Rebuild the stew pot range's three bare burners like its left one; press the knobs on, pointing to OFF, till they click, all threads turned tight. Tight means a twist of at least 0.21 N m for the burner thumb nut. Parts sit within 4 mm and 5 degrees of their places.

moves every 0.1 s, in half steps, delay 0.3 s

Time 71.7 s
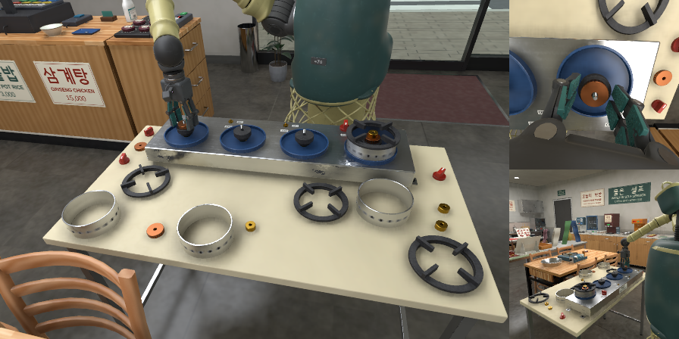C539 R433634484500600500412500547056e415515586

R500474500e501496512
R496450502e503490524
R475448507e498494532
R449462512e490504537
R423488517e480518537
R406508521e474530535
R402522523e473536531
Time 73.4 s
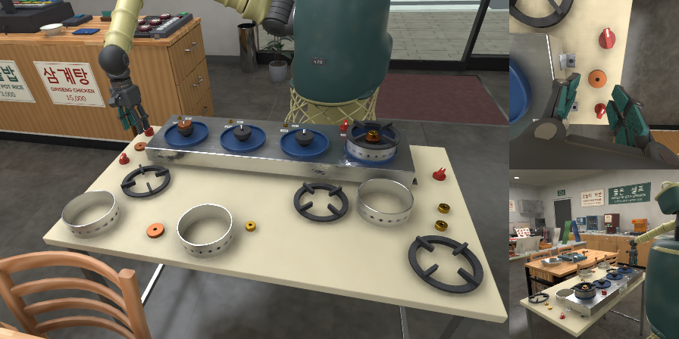C539 R386644496501600500412500547056e403533602

hold
hold
hold
hold
R500518498
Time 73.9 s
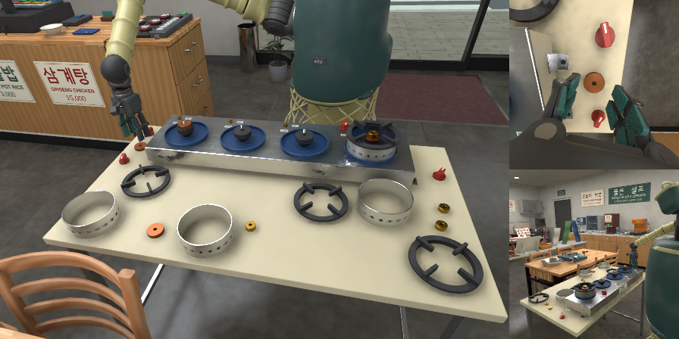C539 R384650496500600500412500548056e402535600

R500536498
R500544498e492520485
R502540498e493520489
R502532500
R502522500
hold
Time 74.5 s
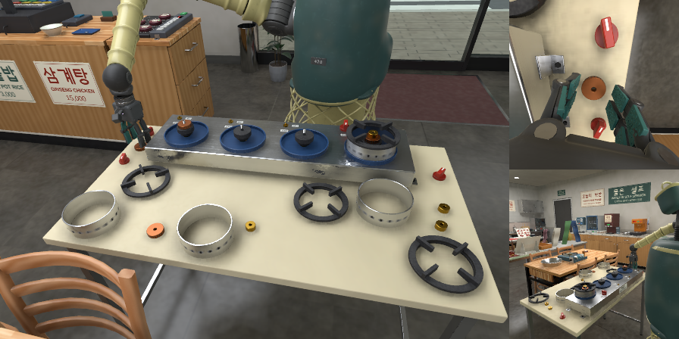C539 R384657496500600500412500548056e401537597

R502502500
hold
R502498500500500500460
R502498500500500500460
R502498500500500500460
R500500500500500500460
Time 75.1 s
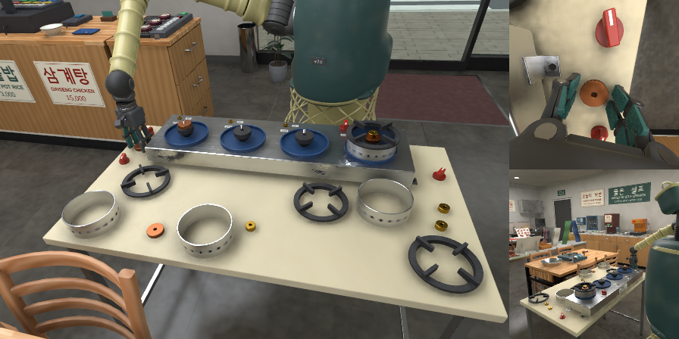C539 R384662496500600500412500548056e401539595

R500500500500500500490
R502500500500500500490
R502500500500500500490
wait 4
R502474500
R504444500
R510416497e511468527
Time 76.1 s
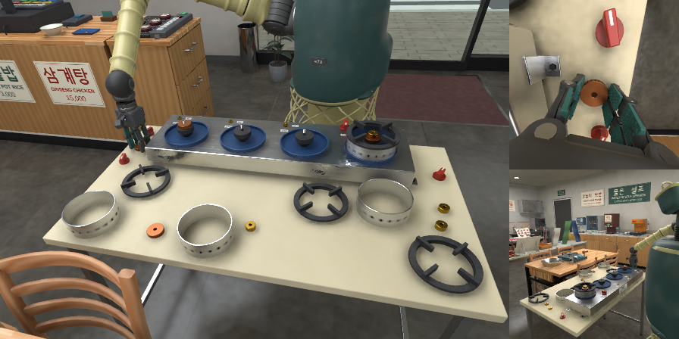C539 R384661496500600500412500548042e401539595

R520402496e513466529
R531400492e516460520
R545408487e519456512
R562422483e522458499
R576434479e525458491
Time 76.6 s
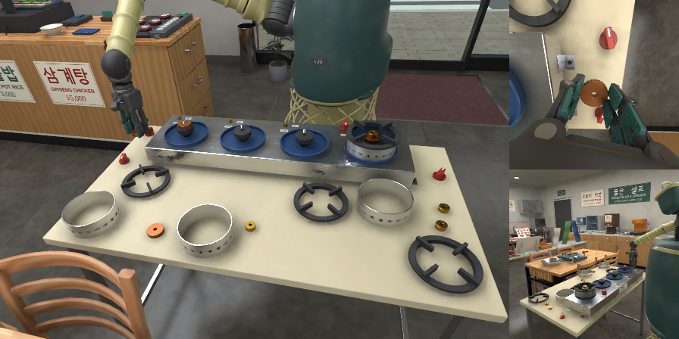C539 R387643495500600499412500548042e403533601

R588452476e526460481
R596468473e525464473
R599484472e524470465
R600492474e524472461
R602496474e525472457
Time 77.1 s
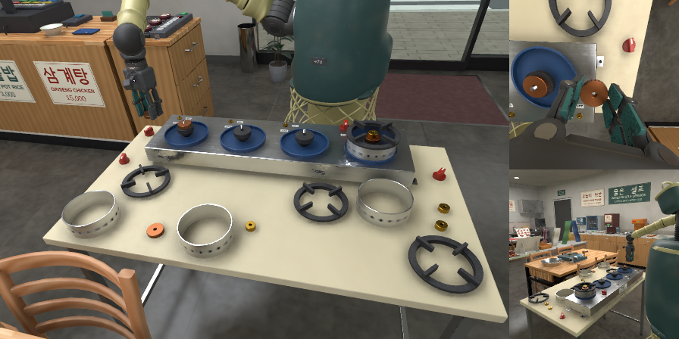C539 R407625489500600500412500548042e409521600

R601496472e529472452
R601498472e530474450
R602498474e532476448
R602498474e536476447
R600498474e538478445
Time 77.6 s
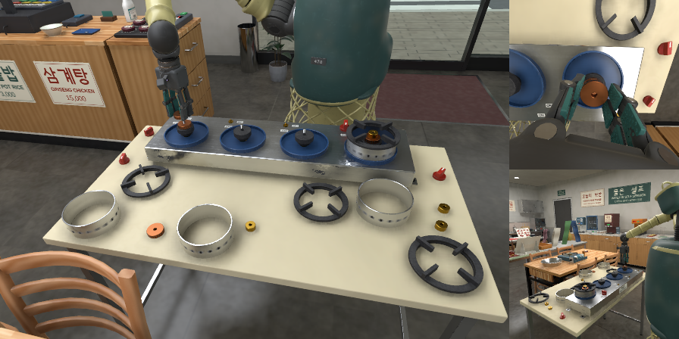C539 R434623482500600500412500547042e417512589

R596498473e538480445
R588498476e536482449
R574498479e531486458
R557498485e525490469
R539498489e518496478
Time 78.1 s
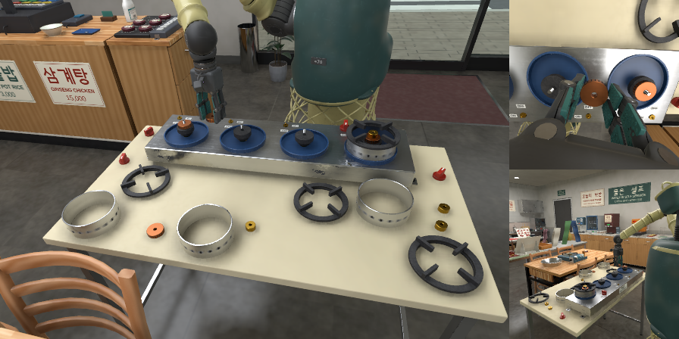C539 R461623474500600500412500547042e427505573

R525500493500500500500e511498487
hold
R504498500
hold
hold
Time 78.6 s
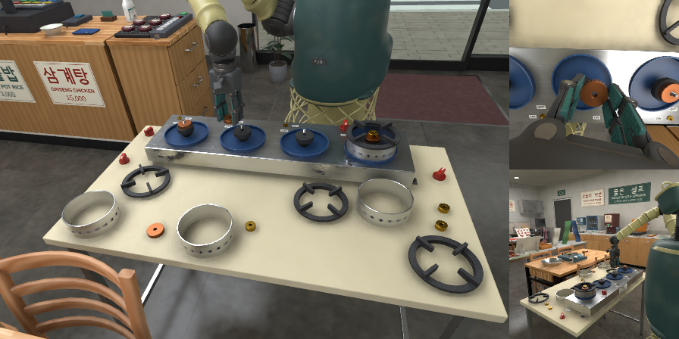C539 R473623471500600500412500547042e434502565

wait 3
R523504507
R544510513
R539516510
R525522505
R511528505e500510484
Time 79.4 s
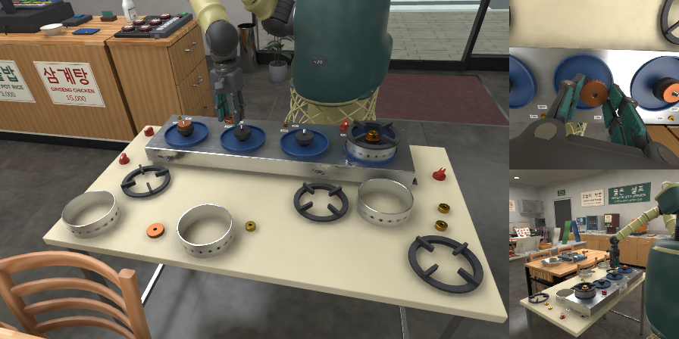C539 R475623471500600500412500548042e435502564

R502528502e494512487
R500526500e496510486
R500524500e500508486
R500516500e501506492
Re500502498
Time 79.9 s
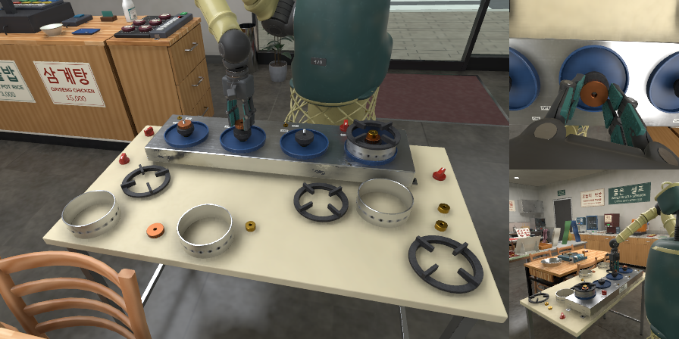C539 R481630473500600500412500547042e438502559

hold
hold
hold
R500500500500500500513
hold
hold
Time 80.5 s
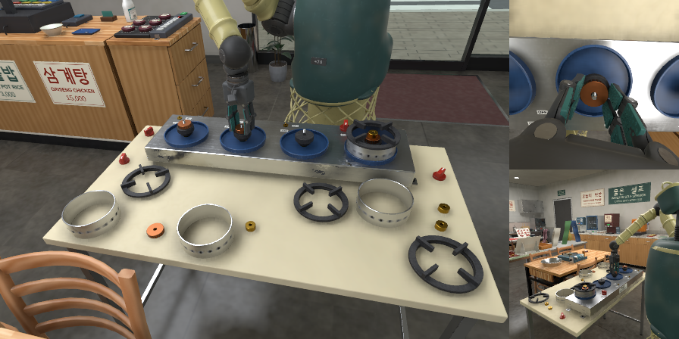C539 R481634473500600500412500547043e437503557

hold
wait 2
R502480500
R502458500
R502446502e499484528
R500446500e497486529
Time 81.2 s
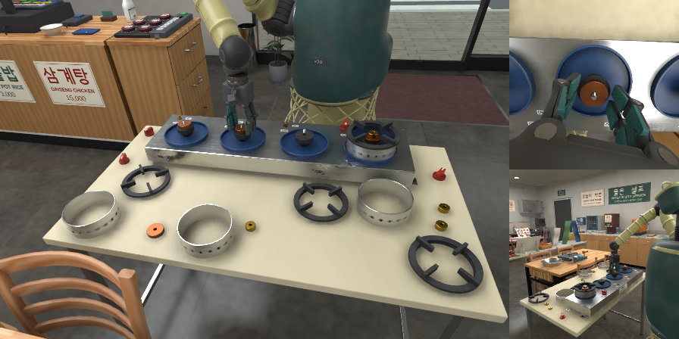C539 R481634473500600500412500547056e437503557

R500458498e500490520
R500474500e501494512
R500488500e501496506
R502496500
R502500500
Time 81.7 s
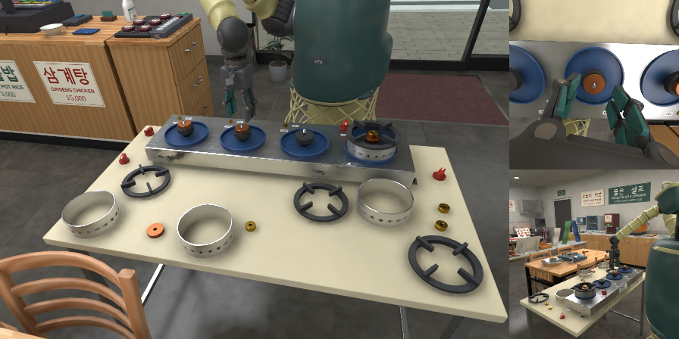C539 R481621473500600500412500547056e438499564

hold
B501500501
B505500510
B514500527
R501502494 B523501544
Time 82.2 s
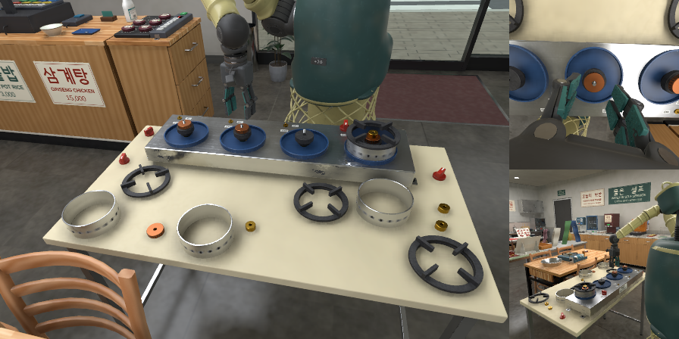C539 R481620473500600500412500547056e438499565

R503504492 B528501555
B530502557
B528501555
B523501543
B516501529
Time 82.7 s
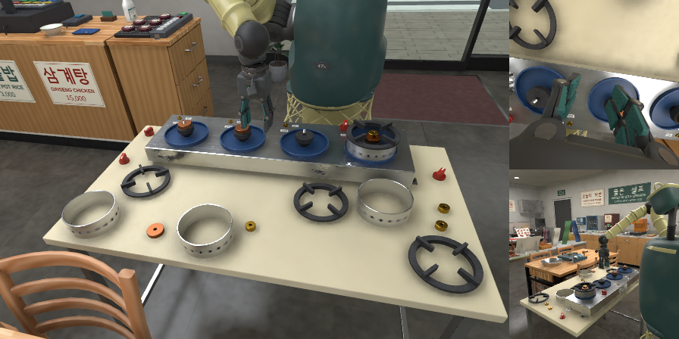C539 R497620450500600500406500534056e440499539

R498498504 B507500512
R497496506
hold
hold
hold
